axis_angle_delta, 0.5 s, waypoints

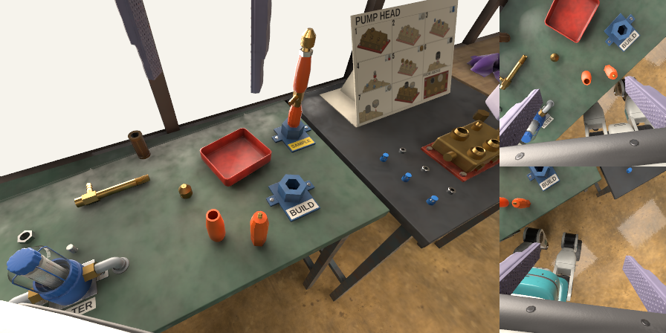R 317 -195 407, 0 0 -100, 0 -100 0, 128. L 416 134 340, 0 0 -100, -2 -100 0, 128. Base. Head 12 50. Camera 145 16 502, 63 13 -77, 21 -98 0

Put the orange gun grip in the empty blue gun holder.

right position: 0.0 0.0 0.0
left position: -5.0 -8.1 -17.4; rotation: -0.01 0.01 -1.00 33.4; gripper: 6.0
base: 0.0 0.0 0.0
